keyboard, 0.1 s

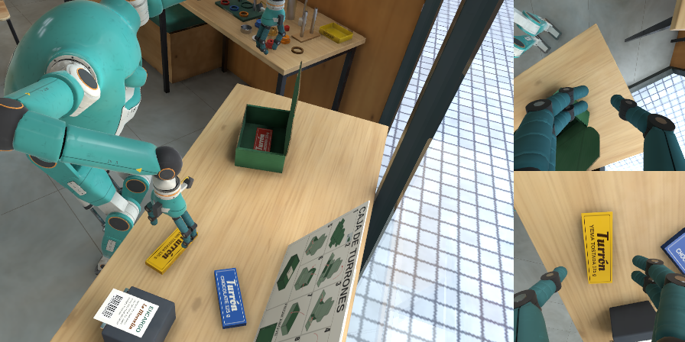R -130 869 645, 0 100 0, 86 0 -51, 88, tips 0 -53 146, 12 52 147, -12 52 147. L 118 735 1364, 0 100 0, 79 0 62, 30, tips 0 24 145, 12 -23 147, -12 -23 146. Base. Camera 959, 7 70 71, 100 -10 0

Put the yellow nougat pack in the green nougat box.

R> f2 x6 thumb 0 6 0 index 0 -4 0 middle 0 -4 0
